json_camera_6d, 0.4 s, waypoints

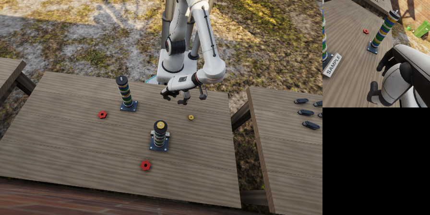R 71 -33 856, -8 56 82, -95 -30 11, 21, tips 24 36 154, 24 96 156, 9 62 105, -14 57 94, -30 55 85. Base. Camera 853, 4 -49 -87
{"arm": {"position": [0.071, -0.033, 0.856], "rotation": [-0.309, 0.769, -0.560, -0.948, -0.299, 0.112], "gripper": 0.021, "thumb": [0.024, 0.036, 0.154], "index": [0.024, 0.096, 0.156], "middle": [0.009, 0.062, 0.105], "ring": [-0.014, 0.057, 0.094], "little": [-0.030, 0.055, 0.085]}, "base": [0.000, 0.000, 0.000]}

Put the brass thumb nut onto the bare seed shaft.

{"arm": {"position": [0.176, 0.043, 0.922], "rotation": [-0.219, 0.841, -0.495, -0.975, -0.210, 0.074], "gripper": 0.020, "thumb": [0.024, 0.037, 0.154], "index": [0.023, 0.096, 0.156], "middle": [0.009, 0.062, 0.106], "ring": [-0.014, 0.057, 0.094], "little": [-0.030, 0.055, 0.085]}, "base": [0.000, 0.000, 0.000]}
